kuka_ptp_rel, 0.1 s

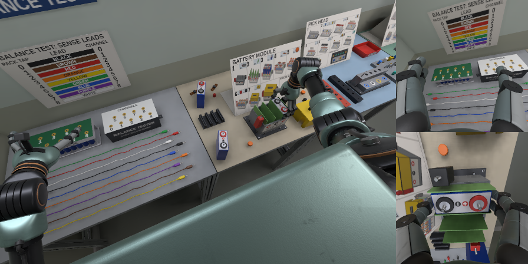R joints 25 44 51 39 -85 154, 469 -615 121, 0 0 -100, -100 0 0, 100, tips 0 -60 145, 12 57 147, -12 57 147. L joints -13 17 136 0 -55 92, 530 281 349, 93 4 -37, -5 -97 -25, 126, tips 0 75 145, 12 -74 147, -12 -74 147. Torso joints 935. Base. Camera 116 -28 801, 47 -20 -86, -39 -92 0

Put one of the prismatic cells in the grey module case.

R: PTP_REL {A1 0.03, A2 -0.01, A3 -0.05, A4 -0.02, A5 0.01, A6 -0.02}
R: GRIP(114.7)
R: SET_index({index_x 0.0, index_y 1.9, index_z 0.0})
R: SET_middle({middle_x 0.0, middle_y 1.9, middle_z 0.0})
